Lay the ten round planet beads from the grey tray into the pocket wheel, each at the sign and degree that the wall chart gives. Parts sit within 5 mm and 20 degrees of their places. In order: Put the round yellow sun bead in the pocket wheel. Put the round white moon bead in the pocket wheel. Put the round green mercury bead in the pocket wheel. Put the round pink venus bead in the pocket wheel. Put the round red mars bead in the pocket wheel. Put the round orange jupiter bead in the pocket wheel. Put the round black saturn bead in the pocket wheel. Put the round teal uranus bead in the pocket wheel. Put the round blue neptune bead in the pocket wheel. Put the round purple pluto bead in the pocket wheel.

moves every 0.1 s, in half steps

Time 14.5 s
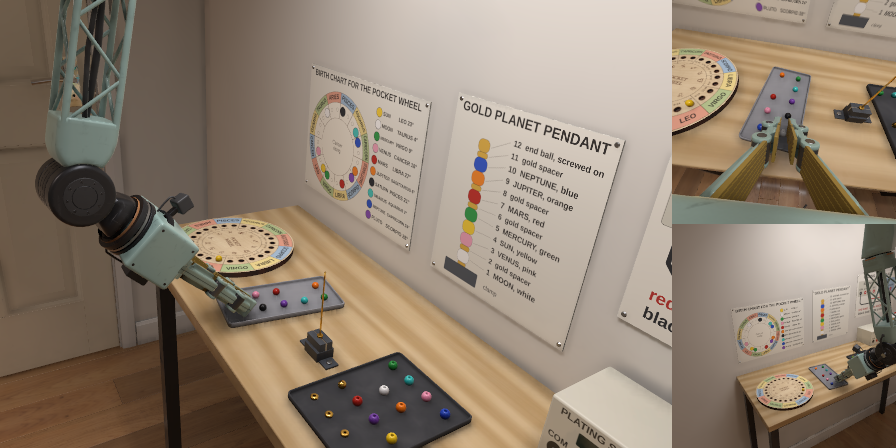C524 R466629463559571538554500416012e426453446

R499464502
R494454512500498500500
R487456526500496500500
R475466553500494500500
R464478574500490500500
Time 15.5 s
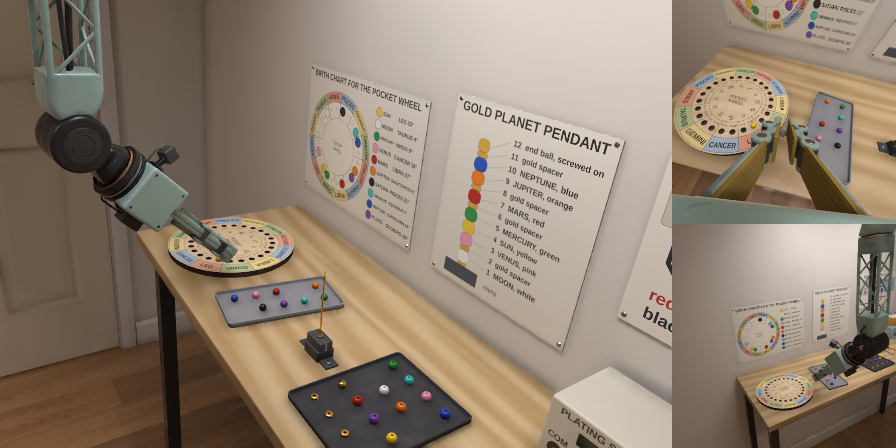C524 R452619493554571545565499424012e403441448

R453500597502484501500
R455500597502484501500
R455498597502484501500
R455504599502482501500
R455508597502484501500
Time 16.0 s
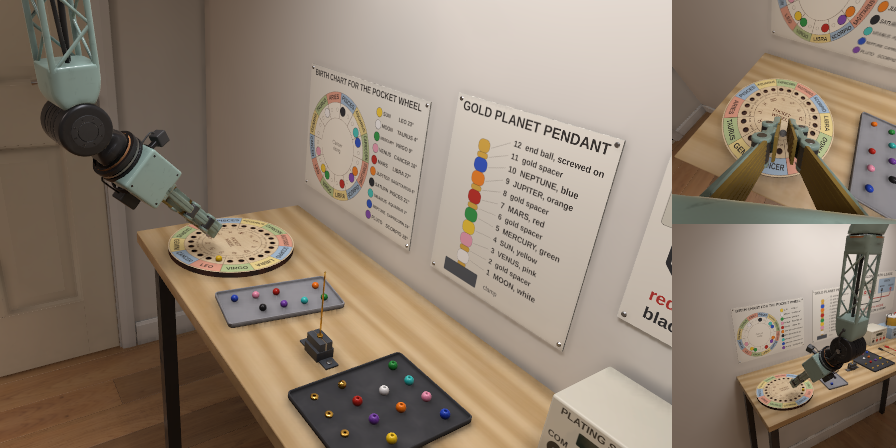C524 R440619518548571552574499432012e393443453

R456512592502484501500
R460514585502486500500
R472516564502488501500
R483512541502492501500
R492506518502494501500
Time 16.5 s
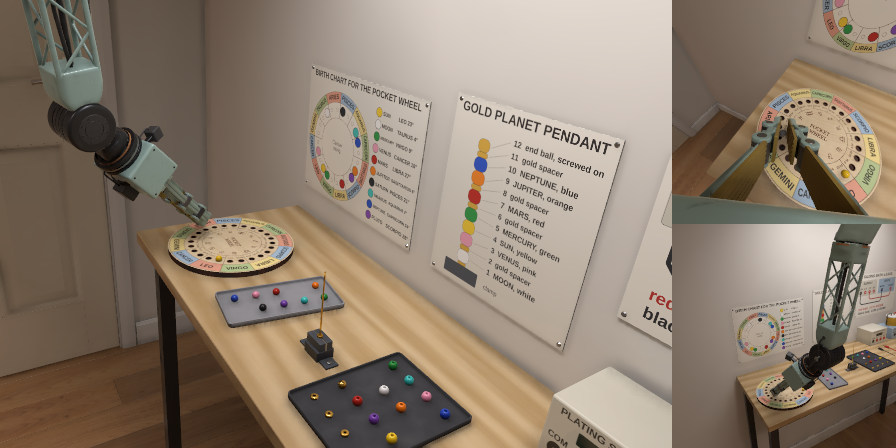C524 R431623537543571556580499439012e387448459

hold
hold
hold
hold
hold
R502500500
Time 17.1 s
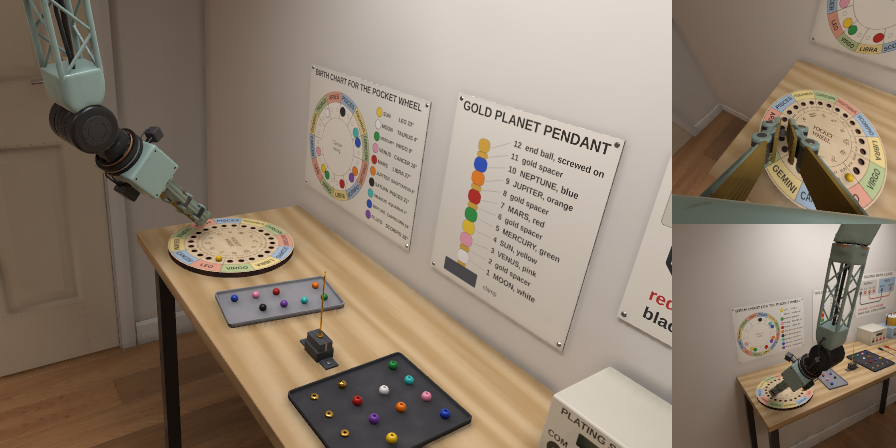C524 R431623537542571557581500441012e388449460

R502500501
hold
hold
hold
R500510498
R500522498
